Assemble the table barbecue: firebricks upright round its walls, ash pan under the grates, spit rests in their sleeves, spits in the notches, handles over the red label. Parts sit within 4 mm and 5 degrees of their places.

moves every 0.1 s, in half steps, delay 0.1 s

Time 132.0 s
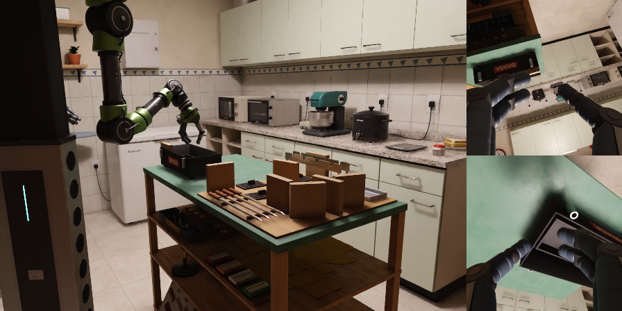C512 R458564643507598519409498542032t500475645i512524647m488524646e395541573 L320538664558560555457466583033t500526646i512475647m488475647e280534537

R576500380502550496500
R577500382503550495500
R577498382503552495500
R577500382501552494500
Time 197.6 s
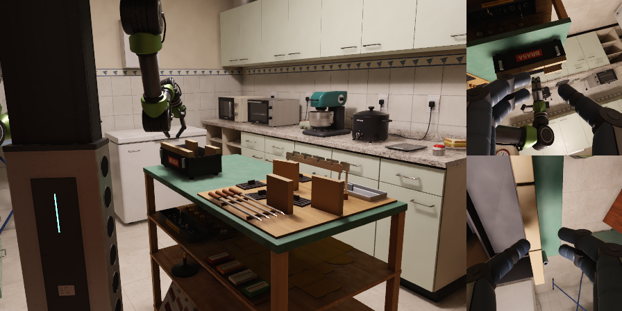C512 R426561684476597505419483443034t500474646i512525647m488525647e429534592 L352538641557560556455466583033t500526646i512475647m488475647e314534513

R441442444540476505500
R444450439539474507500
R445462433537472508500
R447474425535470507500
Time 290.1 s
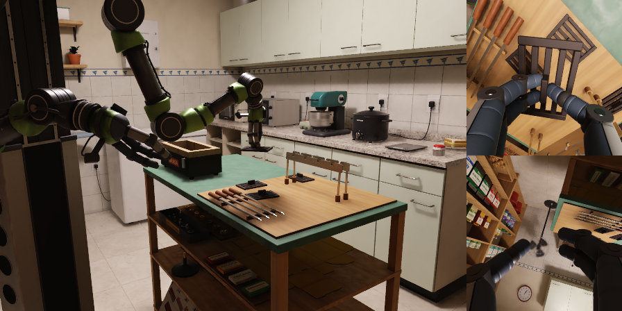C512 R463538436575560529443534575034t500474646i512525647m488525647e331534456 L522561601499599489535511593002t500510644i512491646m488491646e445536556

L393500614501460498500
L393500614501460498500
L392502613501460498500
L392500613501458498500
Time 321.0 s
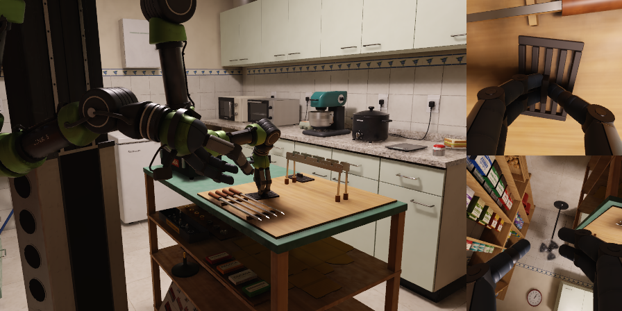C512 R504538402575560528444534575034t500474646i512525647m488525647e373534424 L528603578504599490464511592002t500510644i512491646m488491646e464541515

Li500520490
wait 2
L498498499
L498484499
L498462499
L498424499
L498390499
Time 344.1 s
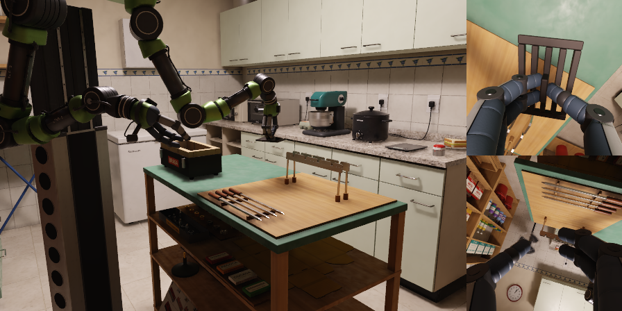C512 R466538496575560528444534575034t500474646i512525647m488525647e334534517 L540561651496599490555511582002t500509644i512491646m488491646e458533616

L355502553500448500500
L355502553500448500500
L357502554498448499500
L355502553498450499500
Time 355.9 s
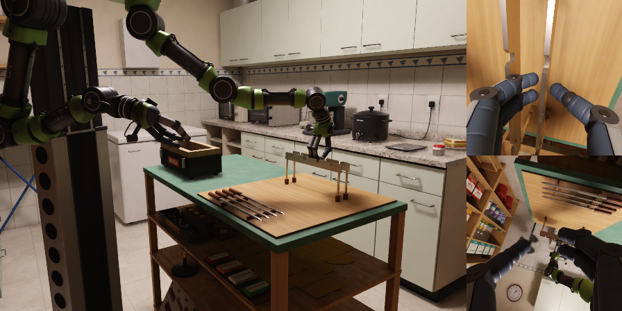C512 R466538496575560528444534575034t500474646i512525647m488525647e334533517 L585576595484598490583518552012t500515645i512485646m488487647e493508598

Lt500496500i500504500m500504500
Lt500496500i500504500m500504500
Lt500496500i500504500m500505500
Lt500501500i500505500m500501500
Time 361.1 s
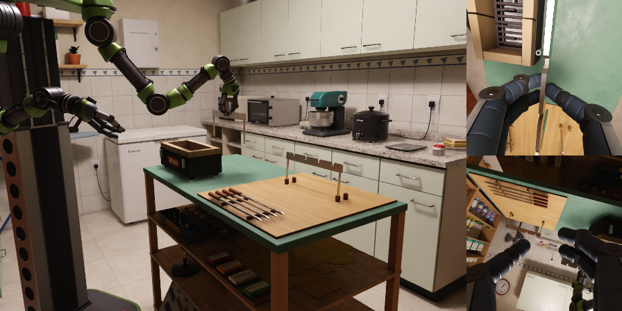C512 R404538548575560528444534575034t500474646i512525647m488525647e272534569 L492538686486599491583516553000t500508644i512492646m488493646e413524667

R497500496 B444512501
B451511500
B458509500
B466508500
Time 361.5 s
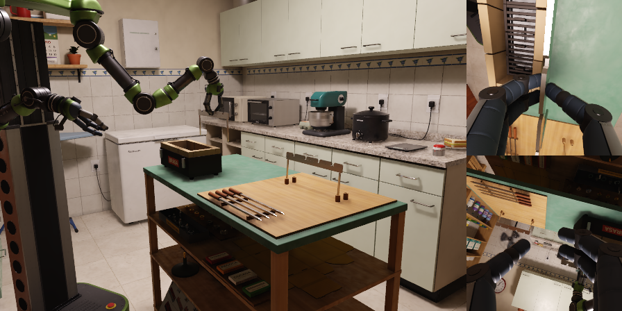C512 R385538563575560528444534575034t500474646i512525647m488525647e253534584 L473538701486599491583516553000t500508644i512492646m488493646e394524682

B474506501
B484504500
B493501500
hold
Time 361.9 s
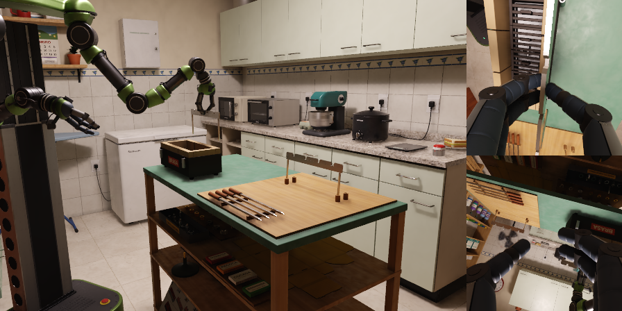C512 R376538571575560528444535575034t500474646i512525647m488525647e244534591 L464538709486599491583516553000t500508644i512492646m488493646e385524689

hold
hold
hold
hold
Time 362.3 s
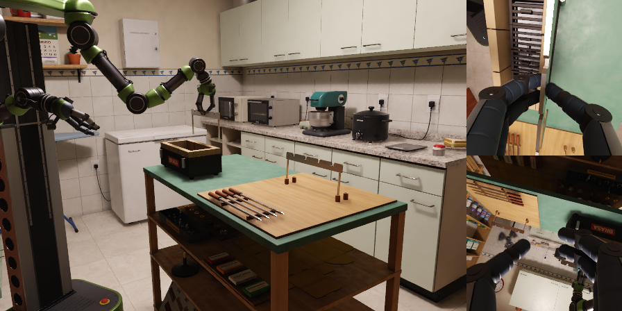C512 R377539570575560529444534575034t500474646i512525647m488525647e244534591 L465538708486599491583517553000t500508644i512492646m488493646e385524689

hold
hold
hold
Lt500477487i500521488
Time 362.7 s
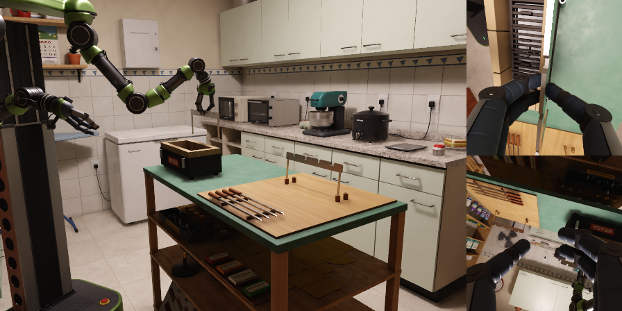C512 R376538571575560528444534575034t500474646i512525647m488525647e244533591 L464538709486599491583516553000t500508644i512492646m488493646e384524690

hold
hold
hold
L496524498498500499500
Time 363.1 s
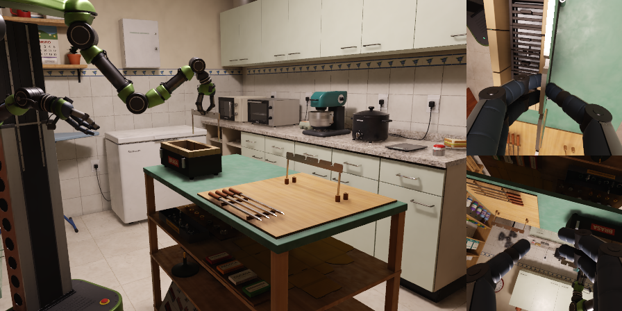C512 R376539570575560528444534575034t500474646i512525647m488525647e244533591 L465538708486599491583516553000t500508644i512493646m488493646e385524690

L498552495
L498572495498500499500
L497572494
L496550495499500497500
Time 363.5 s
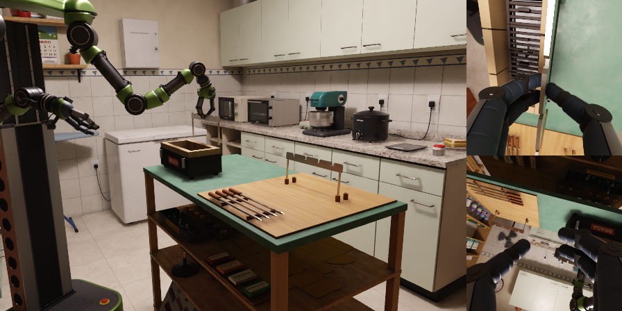C512 R376538571575560528444534575034t500474646i512525647m488525647e244533591 L465544708486599491583517553000t500508644i512493646m488493646e382525689

L495526497
hold
hold
hold
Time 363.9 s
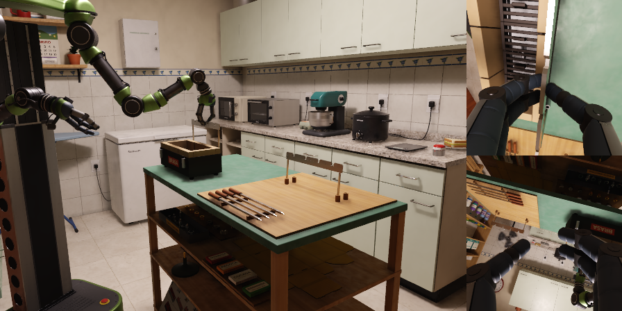C512 R376538571575560528444534575034t500474646i512525647m488525647e244533591 L465551708487599490583516553000t500508644i512493646m488493646e379527689

L497500501
L499504502
L499512502
L498516499
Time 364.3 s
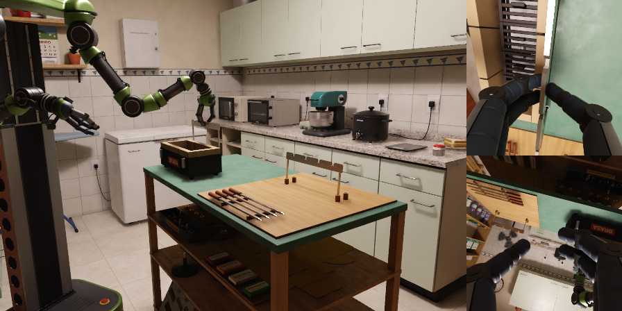C512 R376538571575560528444534575034t500474646i512525647m488525647e244533591 L465552708487599490583516553000t500508644i512493646m488493646e379527689

hold
L496506498
hold
hold
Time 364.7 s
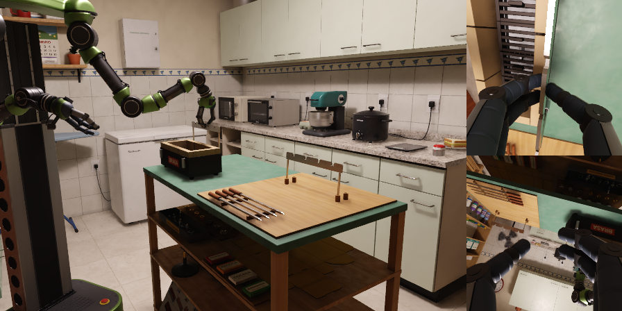C512 R376538571575560528444534575034t500474646i512525647m488525647e244533591 L465554708487599490583516553000t500508644i512493646m488493646e378528688

hold
L496516500
L496538500
L496548498
L496544498
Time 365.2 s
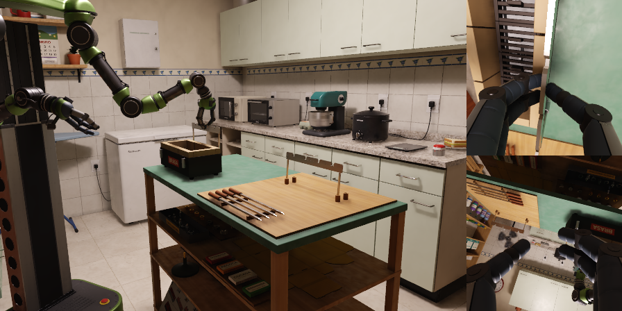C512 R376538571575560528444534575034t500474646i512525647m488525647e244533591 L465557708487599490583516553000t500508644i512493646m488493646e378528688

L498526499
hold
hold
hold
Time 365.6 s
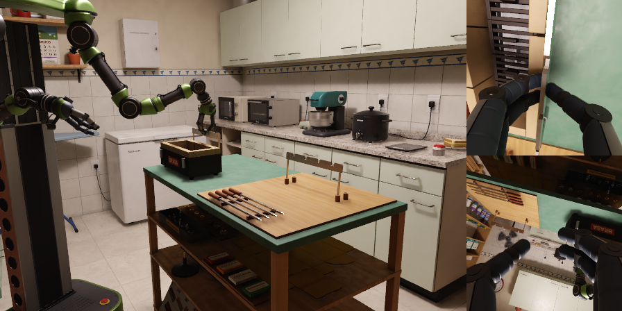C512 R376538571575560528444534575034t500474646i512525647m488525647e244533591 L465563708487599490583516553000t500508644i512493646m488493646e376529688

hold
L496498498t500488495i500511495m500512495
Lt500501500i500501500m500501500
Lt500501500i500499500m500499500
Lt500502500i500497500m500497500
Lt500503499i500496499m500496499
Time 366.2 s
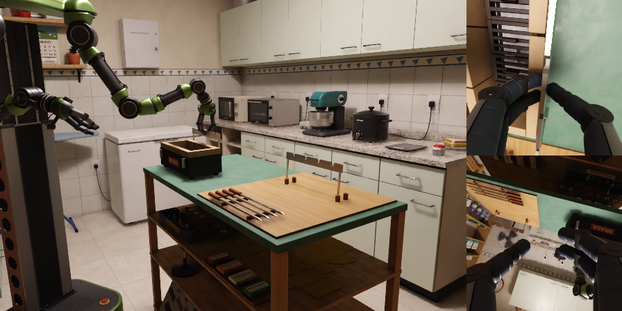C512 R376538571575560528444534575034t500474646i512525647m488525647e244533591 L465563708487599490583516553003t500511645i512491646m488491647e376529688

Lt500505500i500494500m500493500
Lt500505500
Lm500496500
Lt500502501
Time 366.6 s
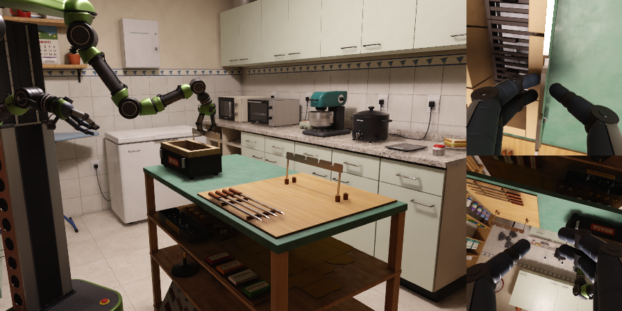C512 R376538571575560528444534575034t500474646i512525647m488525647e244534591 L465563708487599490583516553013t500516645i512486646m488485647e376529688

hold
L497492501
L497482501
L497458501
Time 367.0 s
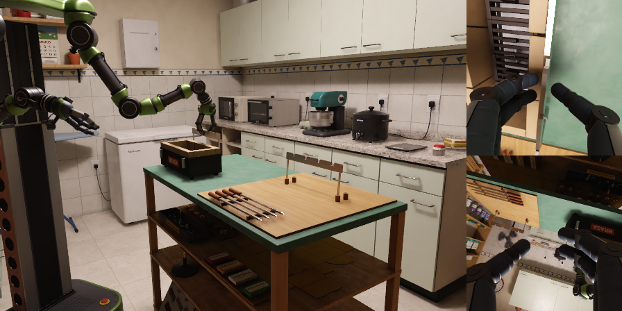C512 R376538571575560528444534575034t500474646i512525647m488525647e244533591 L465563708487599490583516553016t500517646i512485646m488484646e376529688

L496430498
L503412477502504492500
L512410438501510480500
L516420400501518469500
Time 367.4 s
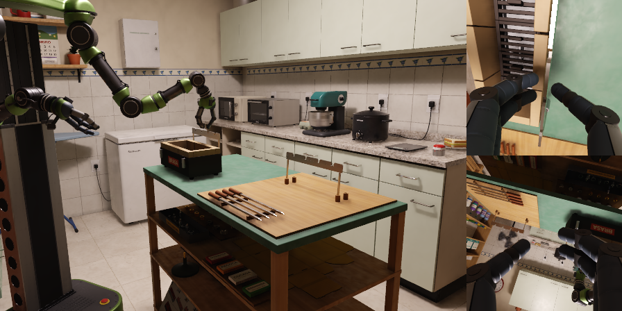C512 R376538571575560528444534575034t500474646i512525647m488525647e244533591 L465553707489599491584514552016t500517646i512485646m488484646e378528688

L511432375498522461500
L502442361497524458500
L491452358494524459500
L481462355491524461500
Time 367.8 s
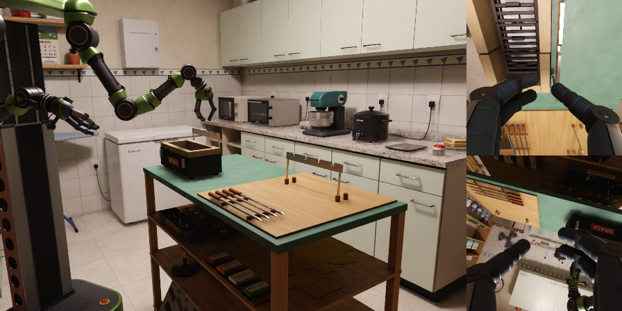C512 R376539570575560528444534575034t500474646i512525647m488525647e244533591 L468543688508599491591497542016t500517646i512485646m488484646e374531682

L471470356489524465500
L461478358485524468500
L451484360483524471500
L441490363483524473500
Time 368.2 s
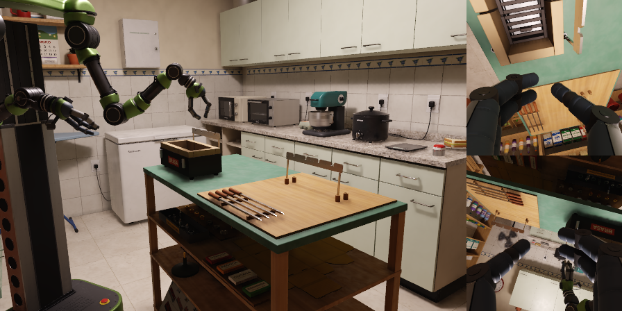C512 R376538570575560528444534575034t500474646i512525647m488525647e244533591 L464538665525595483593481531016t500517646i512485646m488484646e364535677

L430494366482526475500
L420496373478526477500
L413496378477526479500
L404498385475526483500
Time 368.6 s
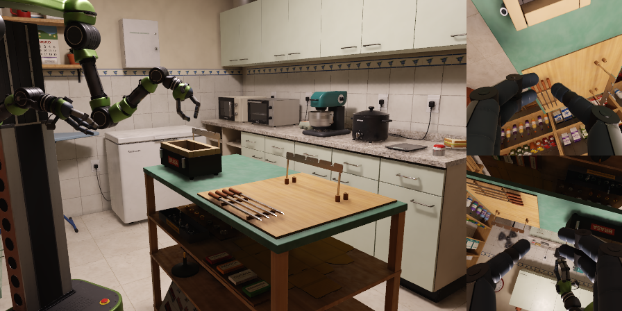C512 R376538570575560528444534575034t500474646i512525647m488525647e244534591 L454537644534589470593471521016t500517646i512485646m488484646e350539675

L399500391474526484500
L391502398473526486500
L385502404472524488500
L378502414471524491500
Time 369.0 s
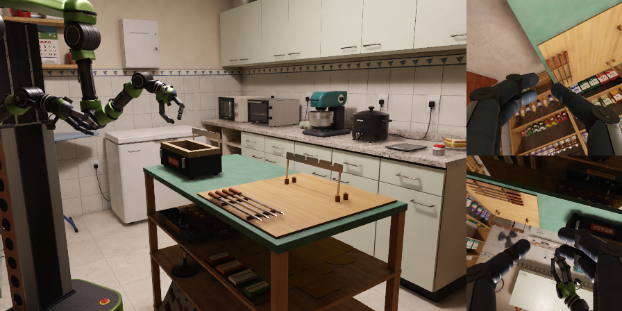C512 R376538570575560529444534575034t500474646i512525647m488525647e244534591 L438537627537581454593465512016t500517646i512485646m488484646e334541678

L372502422470526493500
L367504431471526496500
L362504440470526498500
L360504449470526502500
